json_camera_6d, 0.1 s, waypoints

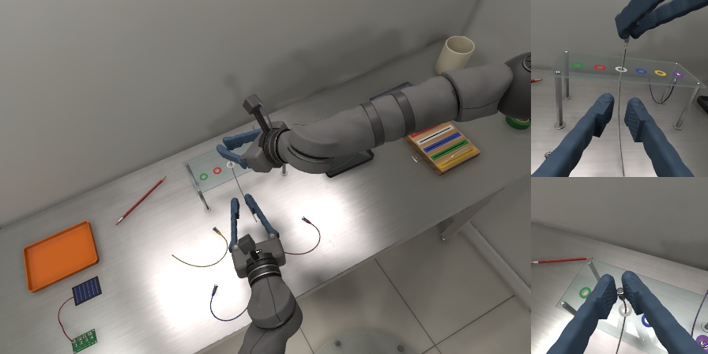R -85 -66 761, -66 -5 75, 53 -74 41, 7. L -51 60 768, -27 -71 65, 96 -28 10, 14. Camera 783, -6 -51 -86
{"right": {"position": [-0.085, -0.066, 0.761], "rotation": [-0.534, -0.669, -0.516, 0.531, -0.741, 0.412], "gripper": 0.007}, "left": {"position": [-0.051, 0.060, 0.768], "rotation": [-0.107, -0.644, -0.757, 0.956, -0.276, 0.100], "gripper": 0.014}}

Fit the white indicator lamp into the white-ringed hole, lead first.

{"right": {"position": [-0.083, -0.051, 0.782], "rotation": [-0.545, -0.668, -0.507, 0.529, -0.743, 0.410], "gripper": 0.000}, "left": {"position": [-0.051, 0.060, 0.768], "rotation": [-0.107, -0.644, -0.757, 0.956, -0.276, 0.099], "gripper": 0.014}}
